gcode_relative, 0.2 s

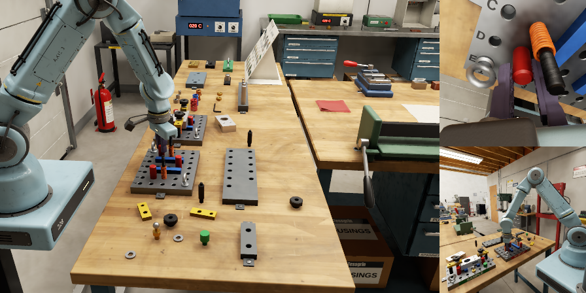R 384 269 47, -1 2 -100, 64 -77 -2, 18. Base. Camera 617 -812 600, -4 89 -45, 100 5 2

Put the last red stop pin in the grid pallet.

G91 G1 X0.0 Y0.0 Z0.0 A0.0 B0.0 C0.0 S28.4
